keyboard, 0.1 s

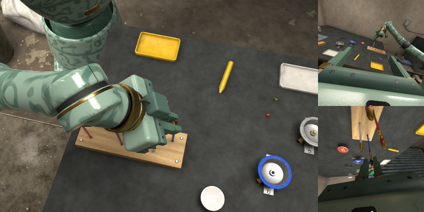R 25 486 177, 57 81 13, -23 0 97, 14. L 151 386 623, -18 10 -98, -98 -6 18, 110. Camera 627, 0 92 40, 100 0 0

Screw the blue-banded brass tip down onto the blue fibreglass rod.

R> q1
